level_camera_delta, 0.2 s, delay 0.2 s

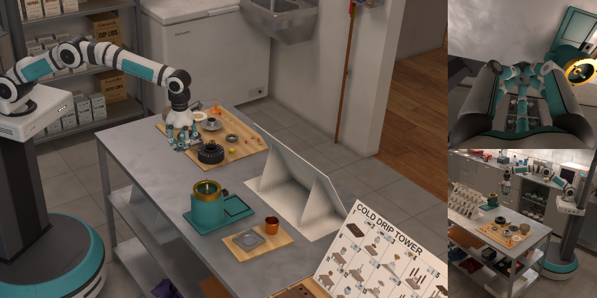R -146 1133 1795, 0 100 0, -14 0 -99, 25, tips 0 -20 145, 19 -7 145, 12 17 145, -13 17 145, -20 -7 145. Base. Camera 2146, 1 54 84, 100 -1 0

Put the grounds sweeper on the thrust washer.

R500500500500500500485t500505497i493503497m497494498r504494497l504502498 B579453501
